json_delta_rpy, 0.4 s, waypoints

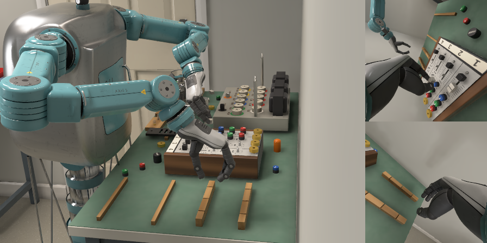R 485 -331 133, -1 0 -100, 100 0 -1, 30, tips 15 24 124, 24 69 126, 6 69 125. L 411 32 129, 47 0 -88, -1 100 0, 2, tips 16 -34 123, 17 -58 125, 7 -45 63. Base. Camera 675 -1302 643, -23 90 -36, 97 23 -6

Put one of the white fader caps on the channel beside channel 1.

{"right": {"position": {"x": 0.6, "y": -0.2, "z": -0.7}, "rotation": {"roll": 0.0, "pitch": -0.5, "yaw": 0.0}, "thumb": {"thumb_x": 0.2, "thumb_y": 0.1, "thumb_z": 0.0}, "index": {"index_x": 0.0, "index_y": 0.6, "index_z": 0.0}, "middle": {"middle_x": 0.2, "middle_y": -0.1, "middle_z": -0.2}}, "left": {"position": {"x": -15.3, "y": -12.5, "z": -24.6}, "rotation": {"roll": 0.1, "pitch": 0.3, "yaw": -0.2}, "grip": 0.00, "thumb": {"thumb_x": 1.4, "thumb_y": -10.7, "thumb_z": -3.6}, "index": {"index_x": 1.0, "index_y": 10.6, "index_z": -3.9}, "middle": {"middle_x": 0.0, "middle_y": 0.5, "middle_z": 0.3}}, "base": {"forward": -0.2, "left": -0.5, "turn_left": 0.0}}
